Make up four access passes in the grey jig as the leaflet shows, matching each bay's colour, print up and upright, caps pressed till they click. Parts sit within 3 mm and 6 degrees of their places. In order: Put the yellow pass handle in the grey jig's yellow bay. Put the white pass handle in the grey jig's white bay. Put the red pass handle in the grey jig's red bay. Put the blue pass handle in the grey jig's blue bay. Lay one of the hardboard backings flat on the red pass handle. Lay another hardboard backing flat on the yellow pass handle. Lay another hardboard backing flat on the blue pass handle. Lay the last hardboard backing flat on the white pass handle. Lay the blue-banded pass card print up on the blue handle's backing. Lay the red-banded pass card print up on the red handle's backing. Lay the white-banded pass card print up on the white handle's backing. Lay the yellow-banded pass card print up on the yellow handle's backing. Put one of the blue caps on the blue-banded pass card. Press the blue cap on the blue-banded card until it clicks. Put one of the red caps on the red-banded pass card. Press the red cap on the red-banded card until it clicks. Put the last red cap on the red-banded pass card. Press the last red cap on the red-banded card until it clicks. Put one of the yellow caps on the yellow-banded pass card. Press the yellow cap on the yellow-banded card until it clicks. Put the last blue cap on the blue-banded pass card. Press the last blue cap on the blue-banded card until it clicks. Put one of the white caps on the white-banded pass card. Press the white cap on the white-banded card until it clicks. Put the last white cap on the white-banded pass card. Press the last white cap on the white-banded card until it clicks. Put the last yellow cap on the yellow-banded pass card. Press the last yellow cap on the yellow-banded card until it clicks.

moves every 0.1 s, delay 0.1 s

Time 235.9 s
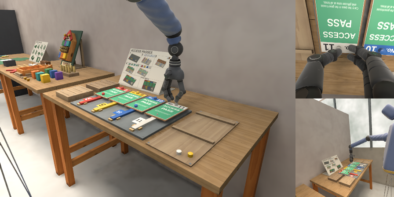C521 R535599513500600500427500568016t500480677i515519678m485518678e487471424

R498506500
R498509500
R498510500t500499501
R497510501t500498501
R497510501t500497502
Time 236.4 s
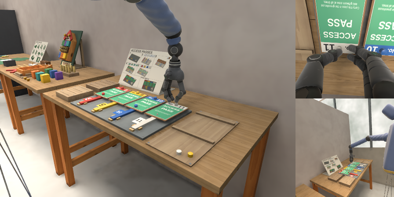C521 R535600513501600499427501569014t500482675i515519678m485518678e487472425

hold
Rt500496503
R497508501
R497502501
R497494500t500491503i500504500m500504500
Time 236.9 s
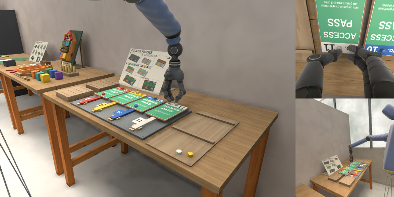C521 R535600513501600498427502569015t500481675i515519678m485518678e487472426

R497488494t500490503
R497484486501501500500t500493501e503490483
R497486474501502500500t500500499
R496493463501503500500t500503498
R497499453500505500500
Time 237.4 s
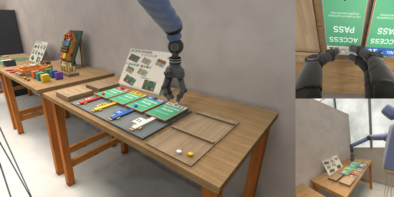C521 R535595505501600500429501570027t500473678i515523678m485522678e488468417

R497499449500505501500
R497499448500505501500t500501500
R496499447500505500500e498499453
R496499447500505500500
R496499447500505501500
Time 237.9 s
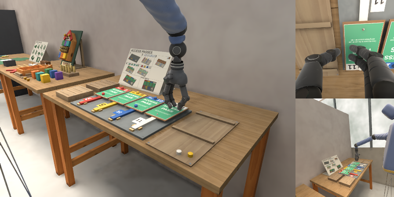C521 R534595477501600500435500576024t500476677i515523678m485522678e489467390

R496500447499505501500
R497499447499505500500
R497499447500505500500
R496499447500505500500
R496499447500505500500
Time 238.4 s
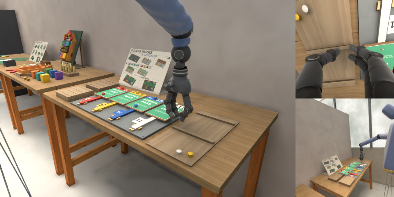C521 R533596448501600500443500582024t500476677i515523678m485522678e484468363

R496499447499505501500e486500462
R496501447499504501500
R497503450500503500500
R497507453500503500500
R496510459
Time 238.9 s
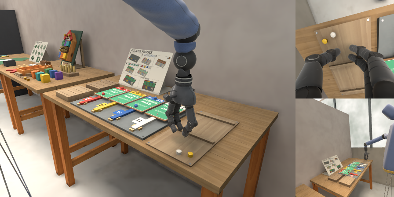C521 R532597420500600500449500586024t500476677i515523678m485522678e475469340

R497509471
R498506483
R499502493
hold
hold
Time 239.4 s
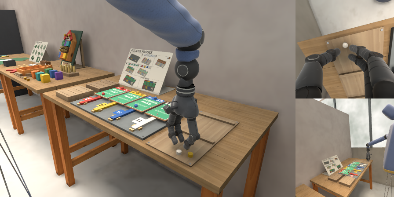C521 R531602409500600500450500587024t500476677i515523678m485522678e471472330

hold
hold
R495504497
R492509495
R492511495
R494510497t500504500i500495500m500497500
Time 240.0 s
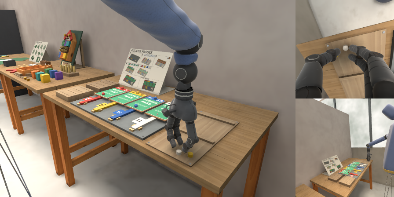C521 R529605408500600500450500587024t500476677i515523678m485522678e470472329

R496510499t500505500m500496500
R498508500t500505500i500495500m500496500
R499504500t500505500i500494500m500496500
Rt500505500i500495500m500496500
Rt500505500i500495500m500496500
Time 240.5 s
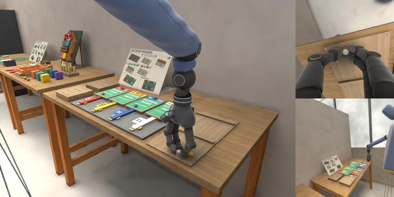C521 R529609407500600500450500587013t500481677i515516678m485518678e470474330

Rt500505500i500494500m500496500
Rt500501500i500498500m500495500
R498501501t500503499i500498499m500499500
Rt500506497i500496498m500497498
Rt500509496i500495497m500496497
Rm500496498
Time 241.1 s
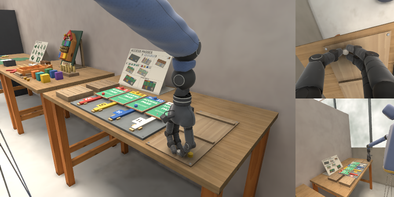C521 R529609407500600500450501587007t500484677i515513678m485515678e470474330

Ri500495498m500495498
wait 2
R498492501
R498484501
R497477505e499492499
R494475511
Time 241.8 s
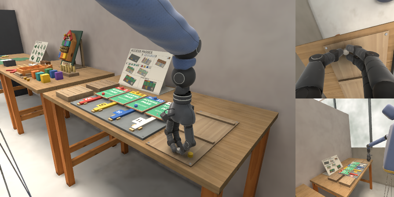C521 R529606408500600500450500587006t500485676i515512678m485515677e470473329

R490476524500499500500
R486482536499498500500
R483489545499495500500
R481495549500493501500e517496534
R481498550500492501500e518495537
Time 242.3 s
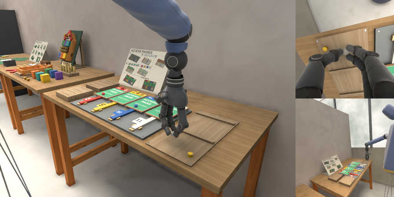C521 R523597422501600500447501585006t500485676i515512678m485515677e473470335

R480498551500491500500e517496538
R479499551500491500500e516498538
R479498550501492500500e514500538
R479498550501492500500e513498539
R480499550500492500500
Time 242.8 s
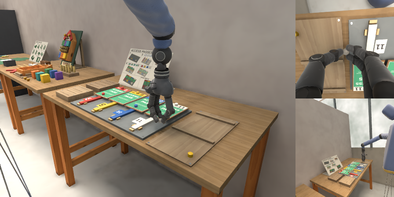C521 R513596449500600499434501575006t500485676i515512678m485515677e482467356

R482500546500493500500
R484501540501496500500
R488501529501498500500
R492501519
R495500508
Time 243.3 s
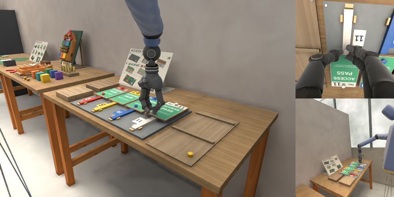C521 R504598472500600499427501568006t500485676i515512678m485515677e487468375

R497499502
hold
hold
hold
R505499504
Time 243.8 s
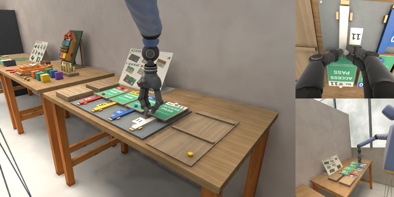C521 R503598474500600500427500568006t500485676i515512678m485515677e487468377

R512500508e502500512
R516501510e502500515
R516501509e502503514
R512501507e502503510
R506501504e501503509
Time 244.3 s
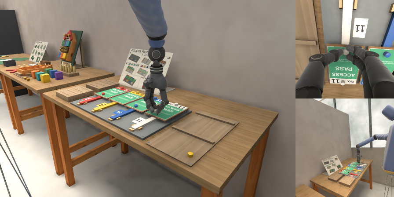C521 R511599479500600500427500568006t500485676i515512678m485515677e488467383

R501505501e501505504
R500505500
R499504500
R498505500
hold
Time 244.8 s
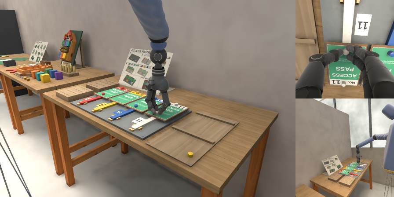C521 R512602479500600500427500568006t500485676i515512678m485515677e488469384

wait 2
R498499500t500503499i500497499m500497499
Rt500499500i500499500m500499500
R499498500t500499500i500502500m500502500
R499496500t500498500i500503500m500503500
R498491500t500498500m500503500
R497486501i500502500
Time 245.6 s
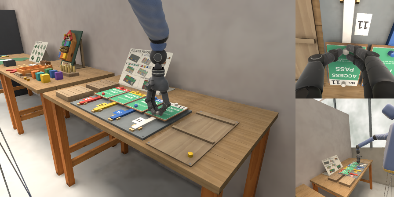C521 R512602479500600500427500568010t500483676i515514678m485516677e488469384

R495486504i500503500
R493490507
R490495509t500499500
R489498510
R492501508i500501500
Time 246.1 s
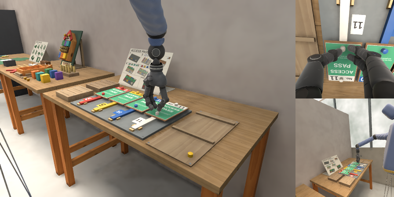C521 R509598482500600500427500568014t500481676i515518678m485518678e489468386

R495502504
R497503501
R498503500
R499503500
R499505500
